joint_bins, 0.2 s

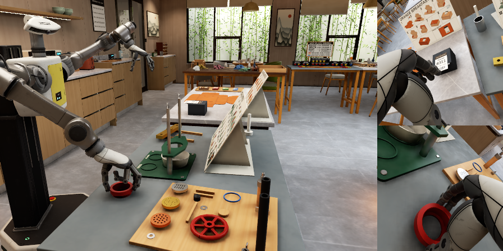R joints 15 107 -51 103 91 -15 12, 489 -670 29, 0 0 -100, 100 0 0, 69, tips 12 10 134, 26 95 135, 7 95 135, -11 43 65. L joints 99 76 -66 113 -96 83 -120, 552 199 334, 0 0 -100, -100 0 0, 104, tips 9 10 133, 25 -112 135, 6 -113 135, -11 -113 131. Torso joints 604. Base. Camera 607 -1523 492, 13 95 -29, 99 -13 -1

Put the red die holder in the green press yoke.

128 129 128 128 131 127 126 134 128 129 127 128 128 128 128 128 128 128 129 127 128 128 128 128 128 128 128 255 128 128 128 128 128 128 128 128 128 128 128 128 128 128 128 128
